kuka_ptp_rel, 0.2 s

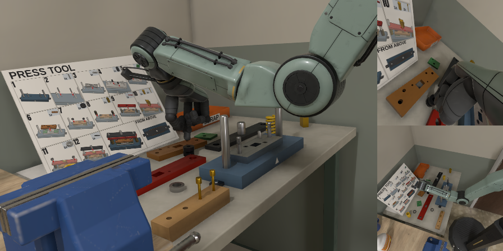R joints -55 26 84 -39 -108 81, 497 388 60, 0 0 -100, 79 -62 0, 0, tips 30 53 100, 23 59 149, 8 53 91, -13 48 81. Torso joints 688. Base. Camera -389 382 306, 97 0 -24, -2 -100 -8

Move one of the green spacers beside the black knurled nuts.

PTP_REL {A1 -0.22, A2 -0.12, A3 1.48, A4 -0.15, A5 -0.29, A6 -1.90}
SET_thumb({thumb_x -0.6, thumb_y -1.7, thumb_z -1.1})
SET_ring({ring_x -0.2, ring_y 0.4, ring_z -1.2})
